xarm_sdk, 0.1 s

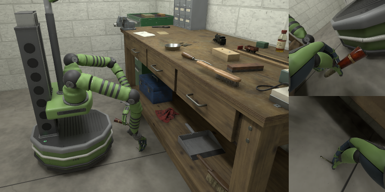R 522 -173 15, -8 -2 -100, 90 43 -8, 1, tips 15 32 146, 23 48 144, 6 48 144. L 449 55 163, -10 -10 -99, 48 87 -14, 23, tips 15 -23 147, 23 -61 143, 6 -61 144. Camera 90 -1688 1230, 27 87 -41, 95 -30 -1
right.set_servo_cartesian([521.9, -172.8, 15.3, -175.4, -1.2, 115.5])
right.set_gripper_position(9)
right.move_thumb(14.5, 31.8, 146.3)
right.move_index(22.7, 48.0, 143.6)
right.move_middle(6.1, 48.1, 143.7)
left.set_servo_cartesian([448.9, 54.9, 162.8, -171.9, -2.1, 150.8])
left.set_gripper_position(167)
left.move_thumb(14.8, -23.1, 146.9)
left.move_index(22.8, -61.3, 143.5)
left.move_middle(6.0, -61.5, 144.1)

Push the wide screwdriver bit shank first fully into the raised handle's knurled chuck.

right.set_servo_cartesian([524.4, -174.0, 14.4, -175.3, -1.2, 126.3])
right.set_gripper_position(0)
right.move_thumb(14.3, 36.0, 146.3)
right.move_index(22.4, 47.0, 143.6)
right.move_middle(6.1, 47.6, 143.5)
left.set_servo_cartesian([439.7, 2.6, 127.6, -171.5, -4.6, 148.1])
left.set_gripper_position(59)
left.move_thumb(16.7, -47.0, 145.7)
left.move_index(20.9, -44.9, 137.0)
left.move_middle(5.7, -51.4, 139.2)
